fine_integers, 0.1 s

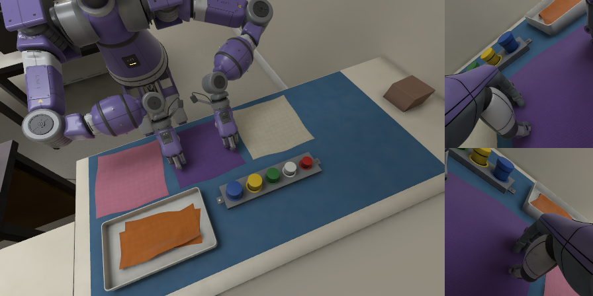R 435 62 15, 0 0 -100, 100 -1 0, 27, tips 15 30 125, 21 67 125, 3 78 125, -13 50 122. L 435 241 16, 1 0 -100, -100 1 -1, 34, tips 15 -21 124, 21 -64 126, 4 -76 125, -13 -59 122. Base. Camera 869 133 674, -53 11 -84, 34 94 -9
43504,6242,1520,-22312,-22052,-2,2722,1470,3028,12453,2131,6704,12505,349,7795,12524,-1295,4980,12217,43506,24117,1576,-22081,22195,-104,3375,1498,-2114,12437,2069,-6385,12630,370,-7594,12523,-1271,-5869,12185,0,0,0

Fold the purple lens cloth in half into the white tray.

43443,6186,1150,-22294,-22028,89,2293,1470,3526,12454,2132,6814,12510,403,7731,12534,-1290,4657,12113,43340,24158,1202,-22115,22249,6,1579,1569,-3338,12165,2069,-5487,12334,368,-7181,12415,-1270,-6250,12185,-4,6,4
